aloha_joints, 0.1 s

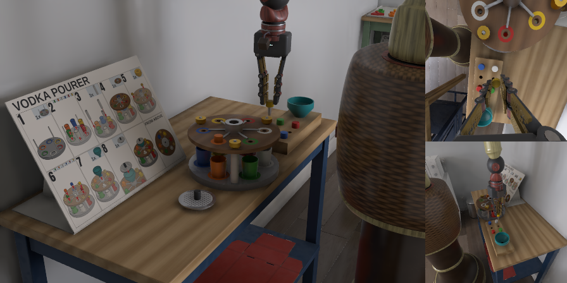R joints 24 40 4 129 3 7 61, 418 -172 959, 0 1 -100, 100 4 0, 19. Torso joints 410. Camera 37 1176 1448, 35 -84 -41, -93 -38 -1
[0.421, 0.698, 0.072, 2.252, 0.052, 0.118, 1.059, 0.14, 0.410]

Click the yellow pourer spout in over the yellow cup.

[0.333, 0.649, 0.050, 2.255, 0.036, 0.187, 0.989, 0.07, 0.410]
